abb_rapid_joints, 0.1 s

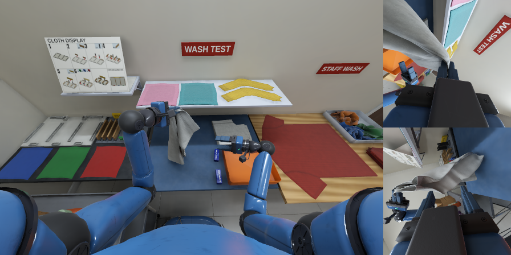R joints 21 3 110 74 -98 22, 494 -150 1096, 34 89 -31, -11 -29 -95, 66. L joints -5 21 140 27 -99 100, 542 70 1295, 73 -52 -44, 53 3 85, 7. Torso joints 766. Base. Head 0 50. Camera 108 0 1688, 64 0 -77, 0 -100 0
T_ROB_R: MoveAbsJ [21.4,3.4,110.5,73.9,-97.7,22.4], vmax, fine, tool0;
T_ROB_R: g_MoveTo 65.5;
T_ROB_L: MoveAbsJ [-5.4,20.8,140.5,27.4,-99.5,100.1], vmax, fine, tool0;
T_ROB_L: g_MoveTo 7.1;
Set_torso [766.1];
Set_base [0.0,0.0,0.0];
Set_head [0.0,49.9];

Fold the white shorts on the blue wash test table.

T_ROB_L: MoveAbsJ [-5.3,20.8,140.6,27.4,-99.4,100.1], vmax, fine, tool0;
T_ROB_L: g_MoveTo 5.6;
Set_base [0.1,0.0,0.0];
